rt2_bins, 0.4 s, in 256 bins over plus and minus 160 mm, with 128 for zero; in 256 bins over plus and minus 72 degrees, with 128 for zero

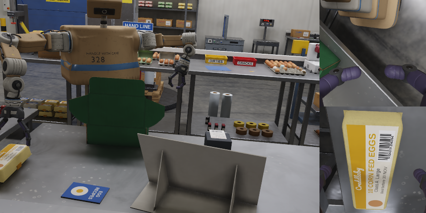R 427 -559 109, 17 -12 -98, 57 82 0, 120, tips 0 -68 146, 0 68 146. L 224 360 211, 0 -37 -93, -12 92 -37, 30, tips 0 24 130, 0 -23 130. Base. Camera 1821 -709 693, -81 50 -30, 51 86 6

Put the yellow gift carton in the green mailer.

0 157 107 89 128 128 128 12 128 128 128 128 128 128 128 128 128 128 128 128 195 128 128 128 128 128 128 128 128 128
